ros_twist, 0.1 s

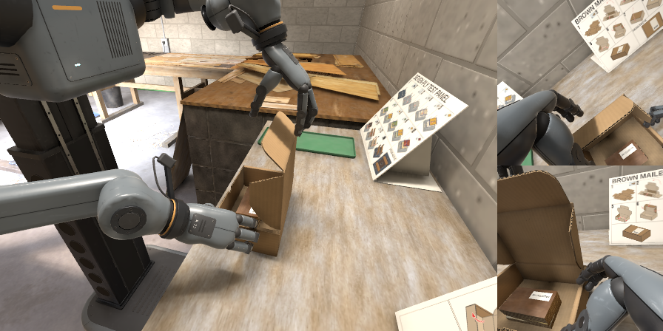R 444 -120 82, 3 68 -73, 99 -9 -5, 68, tips 18 4 124, 27 89 125, 6 89 124, -16 89 121. L 507 2 274, -24 1 -97, -97 4 24, 83, tips 17 3 124, 28 -96 126, 6 -98 125, -17 -98 121. Base. Camera 572 -460 454, -22 82 -53, 96 26 0

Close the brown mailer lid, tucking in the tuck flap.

right_twist: {linear: {x: 0.000, y: 0.000, z: 0.000}, angular: {x: 0.00, y: 0.00, z: 0.00}}
right_gripper: {position: 0.067}
right_thumb: {thumb_x: 0.000, thumb_y: 0.000, thumb_z: 0.000}
right_index: {index_x: 0.000, index_y: 0.000, index_z: 0.000}
right_middle: {middle_x: 0.000, middle_y: 0.000, middle_z: 0.000}
right_ring: {ring_x: 0.000, ring_y: 0.000, ring_z: 0.000}
left_twist: {linear: {x: 0.004, y: 0.001, z: -0.104}, angular: {x: 0.01, y: 0.26, z: -0.01}}
left_gripper: {position: 0.077}
left_thumb: {thumb_x: 0.000, thumb_y: 0.000, thumb_z: 0.000}
left_index: {index_x: 0.001, index_y: -0.010, index_z: 0.001}
left_middle: {middle_x: 0.000, middle_y: 0.000, middle_z: 0.000}
left_ring: {ring_x: 0.000, ring_y: 0.000, ring_z: 0.000}
cmd_vel: {linear: {x: 0.000, y: 0.000}, angular: {z: 0.00}}
